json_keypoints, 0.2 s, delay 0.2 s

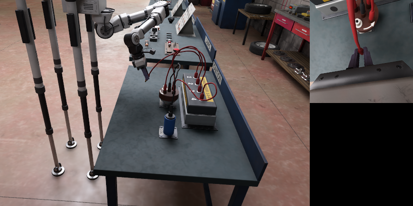R 521 -238 935, 39 2 -92, 3 -100 -1, 14. Base. Camera 567 -1422 1502, 1 85 -53, 100 3 6
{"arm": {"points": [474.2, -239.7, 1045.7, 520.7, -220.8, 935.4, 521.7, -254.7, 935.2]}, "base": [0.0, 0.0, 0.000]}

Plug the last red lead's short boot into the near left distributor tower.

{"arm": {"points": [477.8, -251.3, 1037.5, 553.6, -232.1, 945.9, 555.7, -252.0, 945.7]}, "base": [0.0, -0.2, 0.000]}
